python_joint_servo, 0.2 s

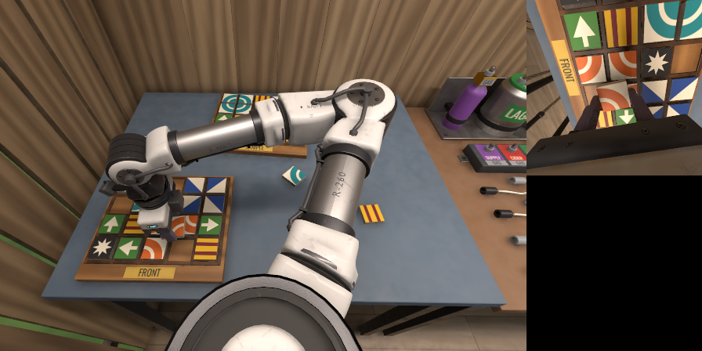R joints 30 97 -92 135 -87 83 8, 513 205 72, 1 0 -100, 99 12 1, 49. Torso joints 630. Base. Head 0 52. Camera 245 0 595, 62 0 -79, 0 -100 0
arm.servo_j([0.528, 1.698, -1.609, 2.360, -1.519, 1.457, 0.139])
arm.gripper.move(0.049)
torso.move(0.630)
base.move(0.000, 0.000, 0.000)
head.move(0.001, 0.907)

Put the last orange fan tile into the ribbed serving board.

arm.servo_j([0.546, 1.699, -1.624, 2.452, -1.537, 1.442, 0.295])
arm.gripper.move(0.039)
